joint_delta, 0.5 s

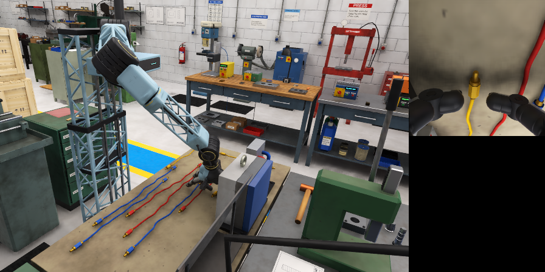R joints 58 93 45 90 -66 35 -155, 652 -153 20, 3 35 -94, -98 18 3, 26, tips 0 -28 158, 30 124 157, 0 22 160, -30 124 157. Torso joints 867. Base. Camera 925 -1160 746, -29 87 -40, 94 34 5

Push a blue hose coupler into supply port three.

R501507506486512516487489t500506500i500500500m500495500r500500500 B500500500
